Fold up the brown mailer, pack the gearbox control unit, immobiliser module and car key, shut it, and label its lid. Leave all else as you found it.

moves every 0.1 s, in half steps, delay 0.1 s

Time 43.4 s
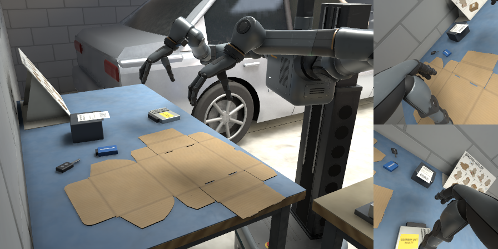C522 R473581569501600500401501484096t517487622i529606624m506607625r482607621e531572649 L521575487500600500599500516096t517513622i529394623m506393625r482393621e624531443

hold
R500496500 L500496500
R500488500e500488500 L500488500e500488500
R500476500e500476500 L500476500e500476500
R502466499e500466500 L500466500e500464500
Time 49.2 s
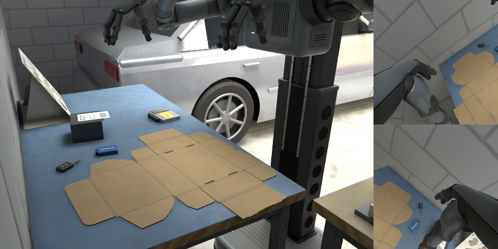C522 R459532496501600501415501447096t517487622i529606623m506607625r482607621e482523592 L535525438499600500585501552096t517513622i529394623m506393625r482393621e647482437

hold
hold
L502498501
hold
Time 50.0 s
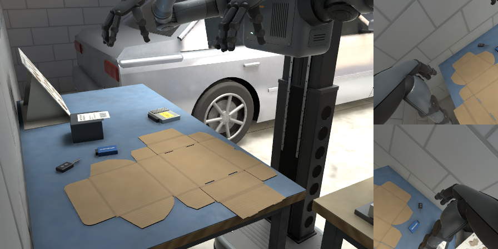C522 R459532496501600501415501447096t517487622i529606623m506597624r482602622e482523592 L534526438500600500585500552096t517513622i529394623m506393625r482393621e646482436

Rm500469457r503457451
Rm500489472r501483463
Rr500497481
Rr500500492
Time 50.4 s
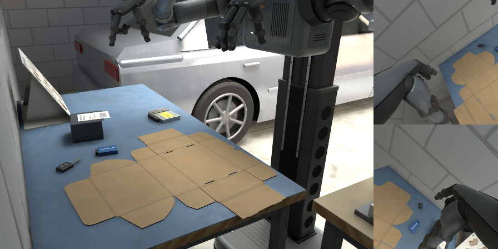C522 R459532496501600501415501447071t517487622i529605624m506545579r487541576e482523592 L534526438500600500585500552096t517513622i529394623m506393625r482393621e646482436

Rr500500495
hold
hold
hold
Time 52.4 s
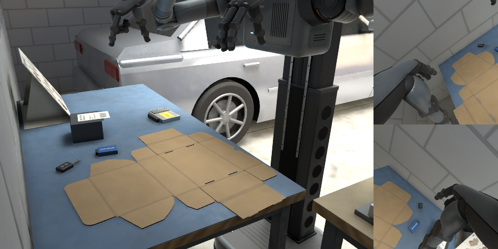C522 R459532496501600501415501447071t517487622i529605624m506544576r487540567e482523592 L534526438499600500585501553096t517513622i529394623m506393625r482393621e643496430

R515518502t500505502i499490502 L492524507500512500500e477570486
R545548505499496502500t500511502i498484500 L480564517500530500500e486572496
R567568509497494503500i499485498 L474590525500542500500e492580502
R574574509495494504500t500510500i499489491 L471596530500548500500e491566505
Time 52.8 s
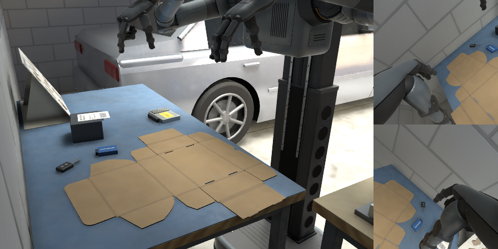C522 R465539496499600500416500446057t517495624i528592625m506544576r487540567e483526594 L532535440500600500592500540096t517513622i529394623m506393625r482393621e639512427

R573576507497496503500t500509496i500495493 L471598528500548500500
R571576508497496503500t500511491i500496493 L470598526500546500500
R571574508497494503500t500511492i500497499m500500499 L470598526501546502500
R571574508497494503500t500513500i499488496m500500497r500500498 L470596526501548502500
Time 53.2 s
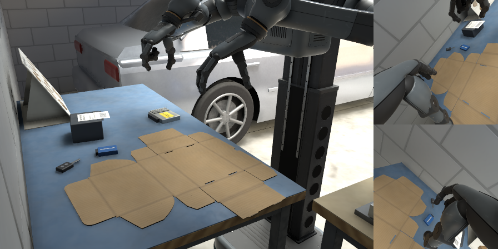C522 R481556498496600497418495443039t517508618i527583616m506544575r487540567e487535599 L525556446500600500600500505096t517513622i529394623m506393625r482393621e637524428

R573574507496494501500t500499500i500499498m500500499r500500499 L470598526501548502500
R573574507496494501500t500500497i500501500 L470596526501546502500
R571574508497496503500t501508497i500495500m500500499r500500499e523534508 L470596526500546500500
R571576508497496503500t500497497i500502499m500500501r500500501e523532506 L470596526500548500500
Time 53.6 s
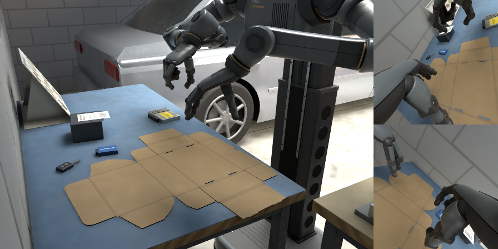C522 R497572499494600495421492440032t517513616i527579615m506544574r487540566e492544602 L519577452500600500595500469096t517513622i529394623m506393625r482393621e631534429

R571576508497494503500t500499500i500499499 L470596526501548502500
R571576508497494503500t500506499i500494498m500500499r500500499 L470596526501546502500
R571574506497496503500t500499500i500501500m500500501r500500501 L470594526500546500500
R571574506496496501500t500504499i500497499m500500498r500500498 L472592525498550501500
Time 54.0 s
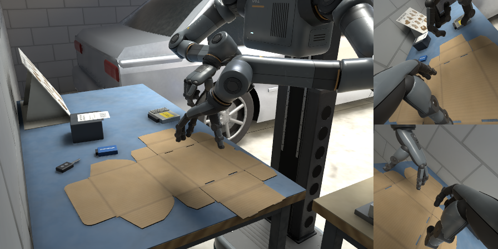C522 R512589500491599492423488437025t517517615i526574613m506544574r487540566e498552602 L512599458500600501578500438096t517513622i529394623m506393625r482393621e619543431

R571576508496494501500t500494497i501507500m500500501r500500501e530534497 L479590519499540502500
R571576508497494503500e529530493 L485586513501520502500
R569576506497496503500e533532490 L494570506
R569576506497494503500e537532491 L499550502
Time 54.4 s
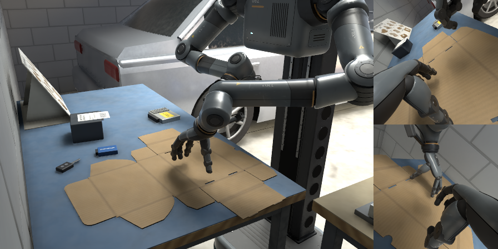C522 R528606501488599490426484434032t517513612i527580613m506544574r487540566e505560601 L508618462500600501562500421096t517513622i529394623m506393625r482393621e607550436

R554572505e531526493 L502530499
R527566500e521518494 L504520499
R505554494e513510494
R496538495
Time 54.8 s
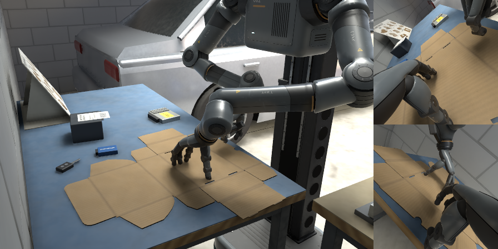C522 R538621501487598488428482433034t517512612i527580613m506544575r487540567e512566599 L508621462498600501562502422096t517513622i529394623m506393624r482393621e607552438

R495524497
L504516499496500495500m500498502
hold
hold
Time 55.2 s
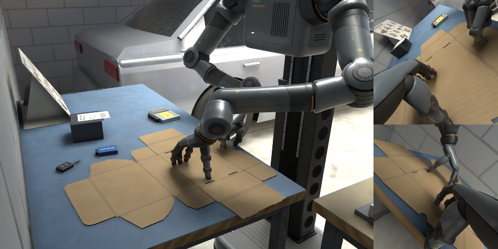C522 R537625501487598488428483433034t517512612i527580613m506544575r487540567e513567599 L508621462497600501562502421096t517513622i529394623m506394624r482393621e607552438

hold
L502518499m500498501
hold
R495502497
R493502498 Lm500497501
hold
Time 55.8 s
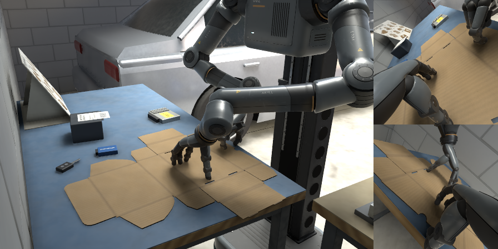C522 R537625501487598488428483433034t517512612i527580613m506544575r487540567e513567599 L508621462497600501562503421096t517513622i529394623m506394625r482393621e607552438

hold
R498500499
hold
R498506499 Lm500496500
R495510497
hold
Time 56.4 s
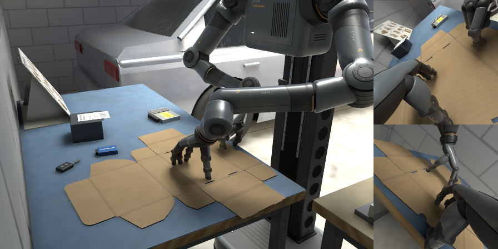C522 R537625501487598488428483433034t517512611i527580613m506544575r487540567e513567599 L508621462497600502562503421096t517513622i529394623m506394625r482393621e607552438

Lm500496500
hold
Lt500499500
Rt500499501 Lm500495500
R491506497
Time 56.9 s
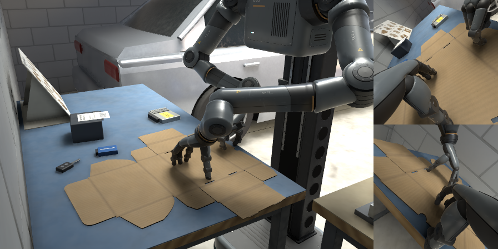C522 R537625501488599488428483433034t517512611i527580613m506544575r487540567e513567599 L508621462497600501562503421096t517513622i529394623m506393624r482393621e607552438

R484508496
R481508493
R479506492
R483498493 Lm500496501
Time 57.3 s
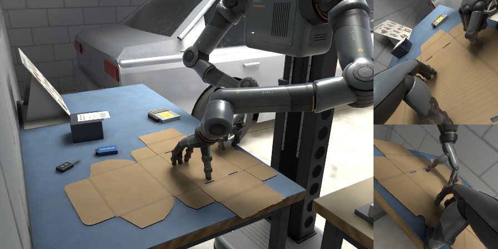C522 R535625500488599488428483433035t518511611i527580613m506544575r487540567e512566599 L508621462497600501562503421096t517513622i529394623m506393624r482393621e607552438

R489494497t499501501
R498498501
R506502505t498503500
R506508505 Lm500499501
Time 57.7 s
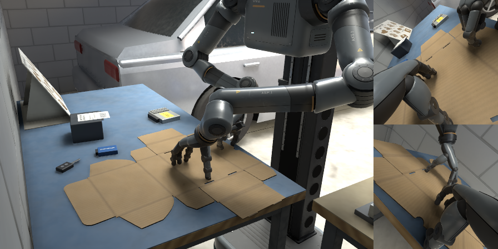C522 R534624500488599488428483433036t518510612i527580613m506544575r487540567e512566599 L508621462497600501562503421096t517513622i529394623m506391625r482393621e607552438

R500512500t500501499e497498497 Lt500499500
R490510495 Lt501498500m500500501
R483508491t501499500
R485502492 Lt501497500
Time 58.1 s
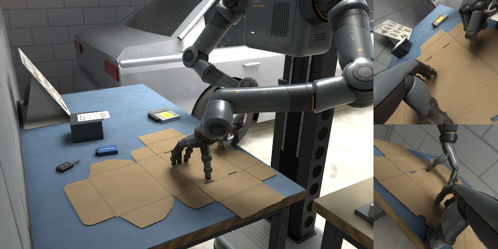C522 R535625500488599488428483433034t517512611i527580613m506544575r487540567e512566599 L508621462497600501562503421096t517512621i529394623m506391625r482393621e607552438

R488496495 Lm500501501
R491492497 Lt501496501m500502500
R491488497
R491484497
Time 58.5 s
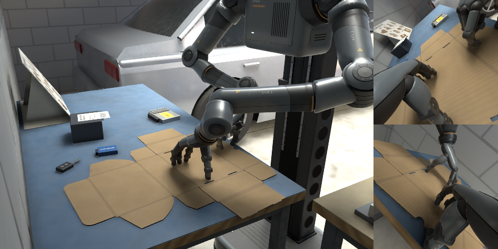C522 R534624500488599488428483433036t518510612i527580613m506544575r487540567e511566599 L508621462497600501562502421096t517512621i529394623m506391624r482393621e607552438

R490480495499500502500t499503499 Lm500503501
R489476493
R487472491497500503500 Lm500504502
R483468491497500503500t499504499e486490496 Lt500497501
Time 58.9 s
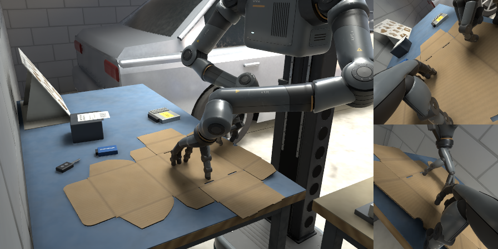C522 R533620499487598488428482433036t518509612i527580613m506544575r487540567e511565599 L508621462498600500562502422096t518511621i529394623m506390624r482393621e607552438

R479464486495500504500e483488493 Lm500505502
R471462480495500506500t499505498 Lm500505502
R463460476495500506500t499506498 Lm500506502
R458464473495500506500
